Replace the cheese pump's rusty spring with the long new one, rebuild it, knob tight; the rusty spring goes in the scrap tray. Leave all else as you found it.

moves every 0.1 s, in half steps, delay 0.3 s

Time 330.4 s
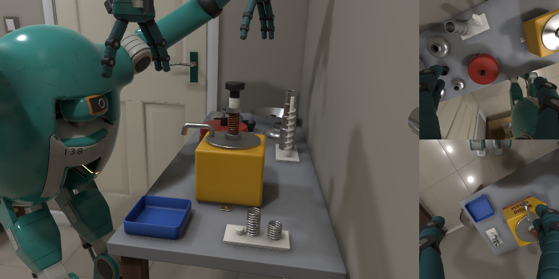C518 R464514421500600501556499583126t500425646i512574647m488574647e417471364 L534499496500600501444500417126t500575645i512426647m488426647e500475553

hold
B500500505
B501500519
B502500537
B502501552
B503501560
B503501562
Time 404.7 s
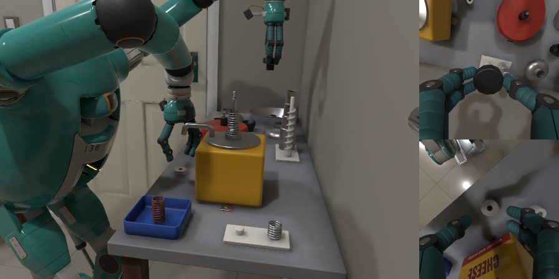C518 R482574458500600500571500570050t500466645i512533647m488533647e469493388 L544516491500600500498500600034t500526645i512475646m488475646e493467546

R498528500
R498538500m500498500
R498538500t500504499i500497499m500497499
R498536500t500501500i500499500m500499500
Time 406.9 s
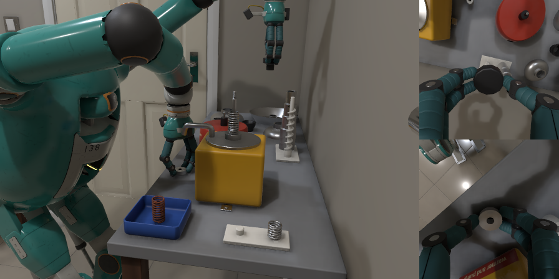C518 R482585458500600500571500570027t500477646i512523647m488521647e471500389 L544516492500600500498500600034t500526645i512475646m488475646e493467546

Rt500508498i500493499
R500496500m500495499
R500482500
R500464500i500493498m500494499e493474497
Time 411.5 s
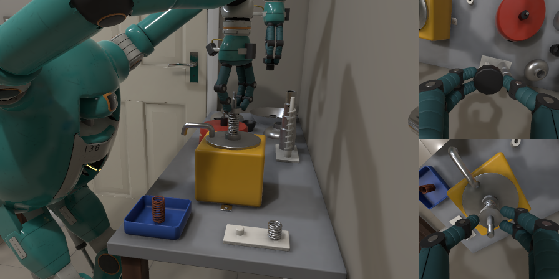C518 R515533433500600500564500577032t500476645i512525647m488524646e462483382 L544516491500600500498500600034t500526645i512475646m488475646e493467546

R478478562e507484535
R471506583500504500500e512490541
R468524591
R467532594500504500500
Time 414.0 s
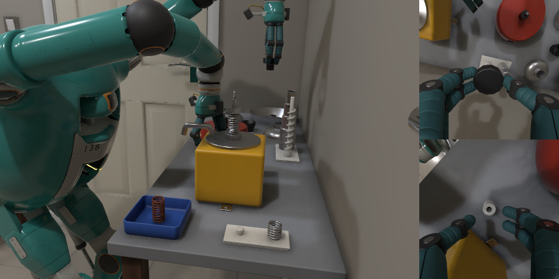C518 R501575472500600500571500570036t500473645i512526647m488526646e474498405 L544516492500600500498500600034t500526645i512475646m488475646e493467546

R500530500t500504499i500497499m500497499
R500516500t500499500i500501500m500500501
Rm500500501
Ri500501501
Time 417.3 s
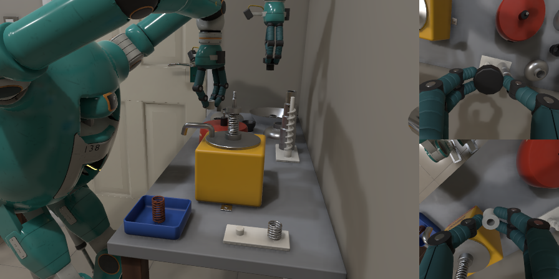C518 R502535469500600500569500573013t500485646i512515646m488515646e467479402 L544516492500600500498500600034t500526645i512475646m488475646e493467546

R535458406498496500500
R537464402498496500500
R535472404500496500500
R528488423
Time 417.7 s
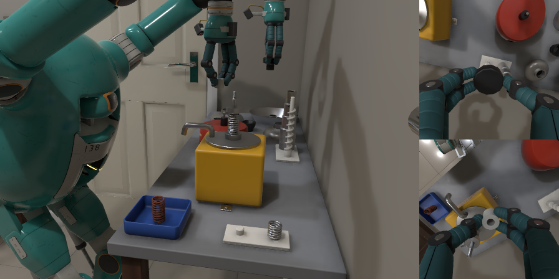C518 R508522451500600500566500575013t500485646i512515646m488515646e463476393 L544516491500600500498500600034t500526645i512475646m488475646e493467546

R519504449
R509506477
R503502493498500500500
R500502500
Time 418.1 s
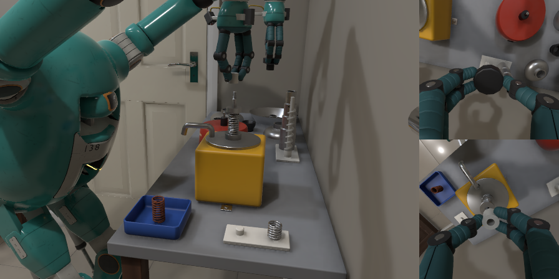C518 R514519434500600501565499576013t500485646i512515646m488515646e461478385 L544516491500600500498500600034t500526645i512475646m488475646e493467546

hold
hold
hold
R500510502
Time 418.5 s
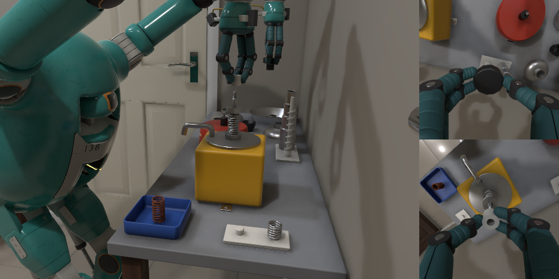C518 R515519433500600500565500576013t500485646i512515646m488515646e461478385 L544516492500600500498500600034t500526645i512475646m488475646e493467546

R500518502
R500524500e499504496
R500524500
R500522500
R500522500
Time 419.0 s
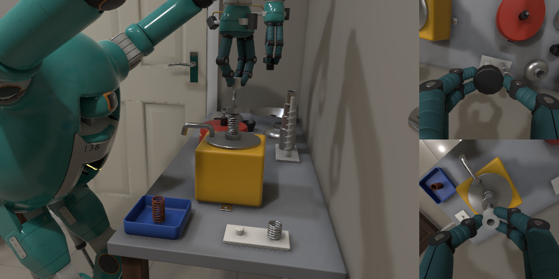C518 R515522434500600500565500576013t500485646i512515646m488515646e461479384 L544516492500600500498500600034t500526645i512475646m488475646e493467546

R500526500
R500526500
R500524500
R500518500
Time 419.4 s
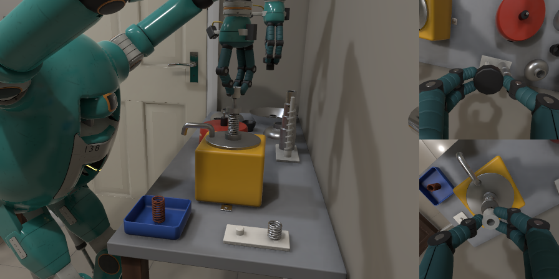C518 R515527434500600500565500576013t500485646i512515646m488515646e461481383 L544516491500600500498500600034t500526645i512475646m488475646e493468546

R500510500
hold
hold
R500500500t500506498i500495499m500495499
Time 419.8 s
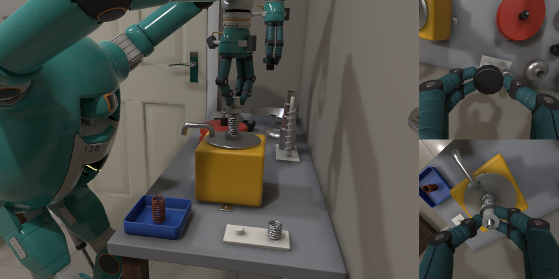C518 R515532434500600500565500576013t500485646i512514646m488514646e462483382 L544516491500600500498500600034t500526645i512475646m488475646e493468546

Rt500501500i500500501m500499500
R500498500t500499500i500501500m500501500
R500492500t500497500i500502500m500503500
R500476500t500496499i500504499m500504499
R500458500t500492499i500508499m500508499
R493440493t500489500i500511500m500511500e487470506
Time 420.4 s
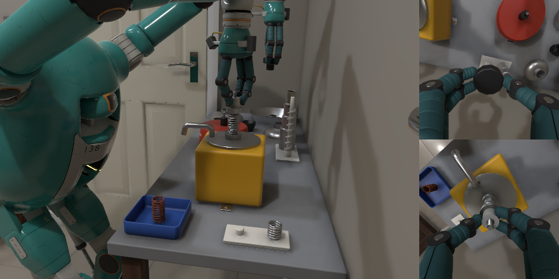C518 R515531434500600500565500576016t500483646i512516647m488516647e462483382 L544516492500600500498500600034t500526645i512475646m488475646e493468546

R483434482t500492500e479466497
R464452457e464476463
R444482435m500502500e452494430 L497502496
R435496422e442502417 L491500479
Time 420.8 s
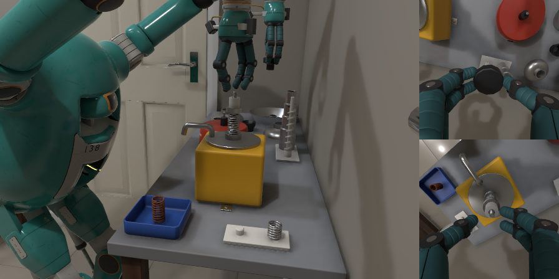C518 R513519432500600500565500576037t500472646i512526647m488526646e459477383 L544516492500600500498500600034t500526645i512475646m488475646e493467546

R432500421e436504420 L480498458
R431500423e431504427 L469498436
R431500423e428508431 L460498417
R433500423e427512438 L455500407
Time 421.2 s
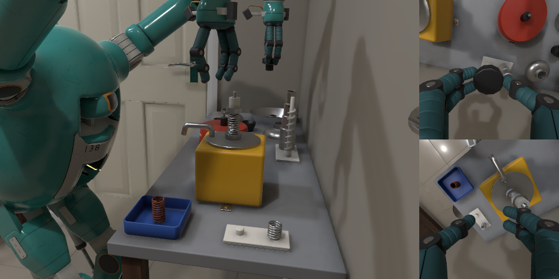C518 R500517416501600500565500576040t500471645i512528647m488528646e447477367 L542516487500600500498500600034t500526645i512475646m488475646e493467543

R435498422e423514442 L452498404
R435500424e424516450 L452500404
R438500430e423516456 L454498405
R450500444 L454500405
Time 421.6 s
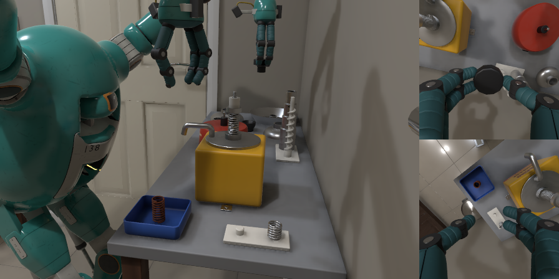C518 R485517399501600500565500576040t500471645i512528647m488528646e430479352 L533516468500600500498500600034t500526645i512475646m488475646e493464531

R466500462 L454500405
R485500482500500502500 L457500407
L459502413500500498500
L469512438
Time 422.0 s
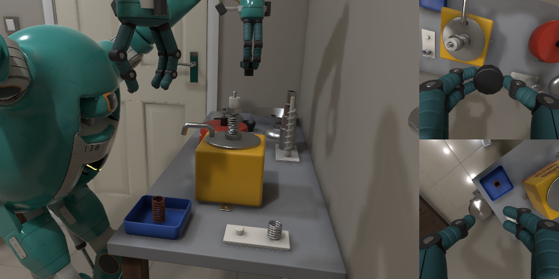C518 R475517388501600500565500576040t500471645i512528647m488528646e419482346 L523516449500600500498500600034t500526645i512475646m488475646e492462519

L483520464
L494514487
L500504498498500500500
R500500500 L500500500
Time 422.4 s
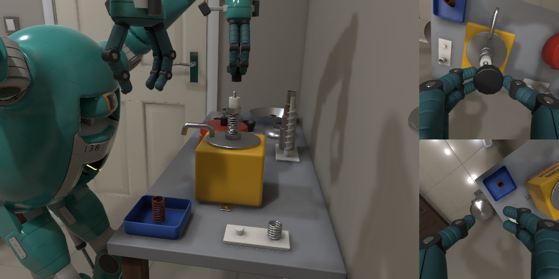C518 R473517386500600500565500576040t500471645i512528647m488528646e416483345 L515518433500600501498499600034t500526645i512475646m488475646e489464503

hold
L500502500
L500508500
L500516500
L500520500
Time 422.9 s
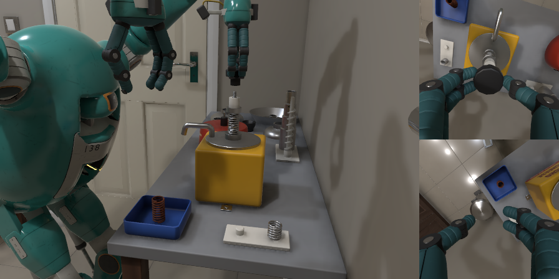C518 R473517387500600500565500576040t500471645i512528647m488528646e416482345 L515519432500600500498500600034t500526645i512475646m488475646e489464503

L500518502
L500516502
L502514500
L502510500
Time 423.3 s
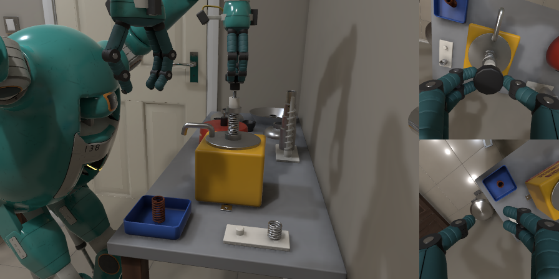C518 R474517387500600500565500576040t500471645i512528647m488528646e416483345 L515522432500600500498500600034t500526645i512475646m488475646e489464503

hold
hold
L500502498502516500500
L500502498502538500500
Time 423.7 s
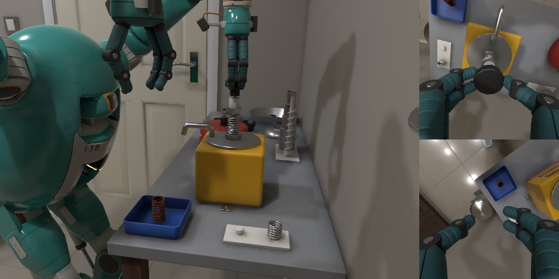C518 R473517387500600500565500576040t500471645i512528647m488528646e416482345 L515524433500600500498500600034t500527645i512476646m488476646e490465504

L500502498500568500500
L500502498500592500500
L500502498502604500500e512516500
L500502498502606500500
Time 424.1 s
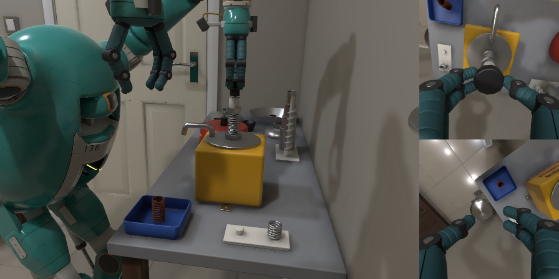C518 R473517387500600500565500576040t500471645i512528647m488528646e416483345 L515524433500600500517500598034t500527645i512476646m488476646e492467504

L500502498502606500500
L500502498502606500500
L500502498502606500500
L500502498502606498500
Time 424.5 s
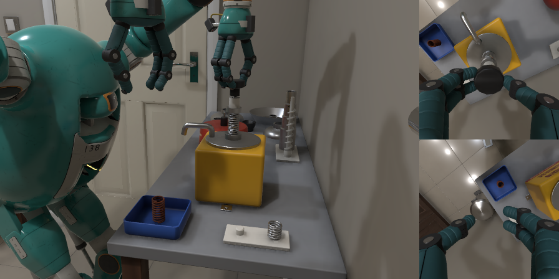C518 R473517387500600500565500576040t500471645i512528647m488528646e416483345 L515524432500600499581501559034t500527645i512476646m488476646e495471505

L500502498502604498500e508512501
L500502498502606500500
L500502498502606500500
L500502498500604500500
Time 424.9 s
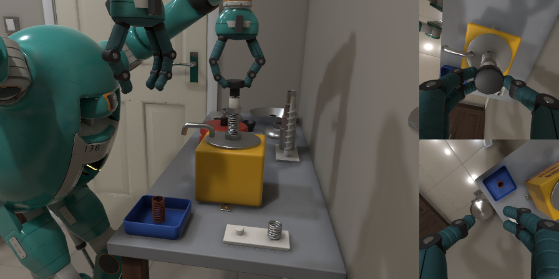C518 R473517387500600500565500576040t500471645i512528647m488528646e416482345 L515524432500600500599500484034t500527645i512476646m488476646e497474505

L500502498500606500500
L500502498500606500500
L500502498500606500500e505510503
L500504498500606498500
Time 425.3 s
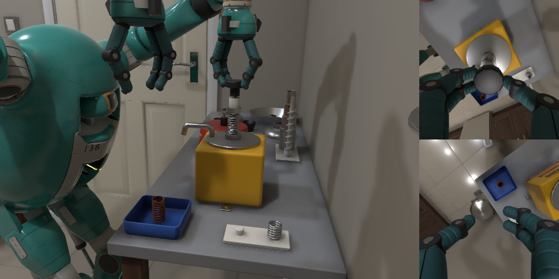C518 R473517387500600500565500576040t500471645i512528647m488528646e416482345 L515524433499600500559500419034t500527645i512476646m488476646e499478505

L500502498500606498500
L500502498502604500500
L500504498502604500500
L500504498502606500500
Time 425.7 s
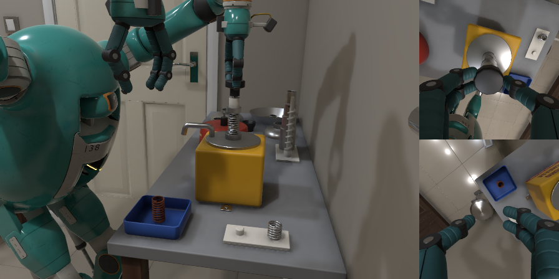C518 R473517387500600500565500576040t500471645i512528647m488528646e416483345 L515525433500600500483500401034t500527645i512476646m488476646e501481505

L500502498500606500500
L500502498500606502500
L500504498502606500500e503508495
L500504498502606500500e498496500
